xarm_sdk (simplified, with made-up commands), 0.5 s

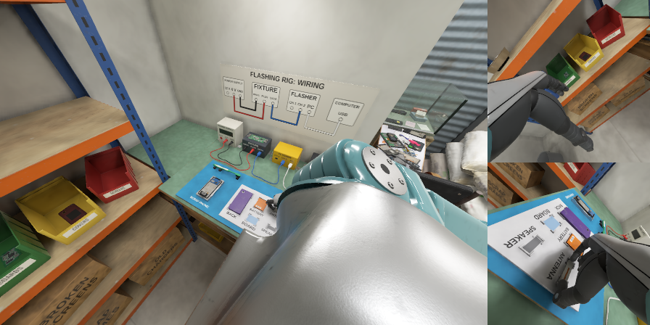R 140 -451 17, 0 0 -100, 100 1 0, 28, tips 17 17 108, 17 76 108, 6 45 63. L 455 150 251, 0 0 -100, -100 0 0, 96, tips 15 12 123, 21 -106 124, 4 -106 125. Base. Head -59 43. Camera 87 -71 644, 37 -62 -69, -86 -52 0
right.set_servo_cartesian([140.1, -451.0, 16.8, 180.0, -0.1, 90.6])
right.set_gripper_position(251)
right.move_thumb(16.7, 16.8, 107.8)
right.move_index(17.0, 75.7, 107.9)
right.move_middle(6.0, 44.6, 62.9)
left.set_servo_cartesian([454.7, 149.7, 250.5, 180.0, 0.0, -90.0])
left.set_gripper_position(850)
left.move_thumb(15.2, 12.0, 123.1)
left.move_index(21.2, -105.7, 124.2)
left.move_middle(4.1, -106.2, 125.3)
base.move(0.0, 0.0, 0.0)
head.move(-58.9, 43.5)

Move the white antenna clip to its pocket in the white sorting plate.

right.set_servo_cartesian([140.4, -451.0, 18.1, 179.9, -0.1, 90.5])
right.set_gripper_position(279)
right.move_thumb(16.7, 14.8, 108.8)
right.move_index(15.9, 78.4, 107.9)
right.move_middle(6.0, 43.6, 67.9)
left.set_servo_cartesian([454.7, 149.8, 250.4, 180.0, 0.0, -90.0])
